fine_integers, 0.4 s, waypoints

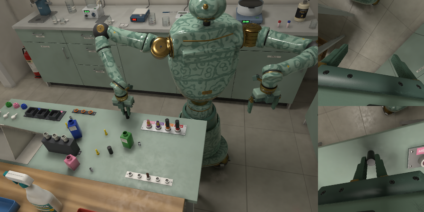R 192 -485 42, -1 -1 -100, 36 93 -1, 20. L 399 198 133, 0 0 -100, 0 100 0, 110. Base. Camera 1125 -323 952, -72 2 -69, 12 99 -9
19224,-48467,4199,-5675,-30854,122,2035,39882,19828,13251,-2,-31405,-5,11000,0,0,0

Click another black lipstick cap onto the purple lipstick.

19271,-48274,4449,-5711,-30901,98,0,39917,19788,13261,-1,-31410,-3,11000,26,35,1
